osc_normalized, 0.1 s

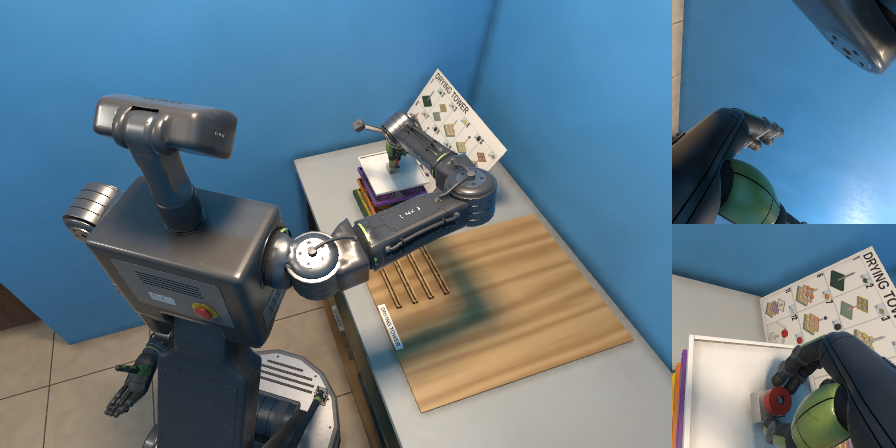R 582 -265 997, -1 0 -100, 100 0 -1, 30, tips 15 24 124, 24 69 126, 6 69 125, -10 41 63, -21 39 57. L -144 284 701, -64 16 75, 77 15 62, 96, tips 15 12 123, 21 -106 124, 4 -106 125, -13 -107 122, -28 -104 102. Base. Camera -364 -386 1854, 61 19 -77, 29 -96 -1

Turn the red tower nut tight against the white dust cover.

[-0.001, -0.001, 0.003, 0.001, 0.004, 0.227, 0.38, 0.000, 0.000, 0.000, 0.000, 0.000, 0.000, 0.000, 0.000, 0.000, 0.000, -0.001, 0.008, -0.001, -0.001, 0.006, 0.000, 0.000, 0.000, 0.000, 0.000, 0.000, -1.00, 0.000, 0.000, 0.000, 0.000, 0.000, 0.000, 0.000, 0.000, 0.000, 0.000, 0.000, 0.000, 0.000, 0.000, 0.000, 0.000, 0.000, 0.000]
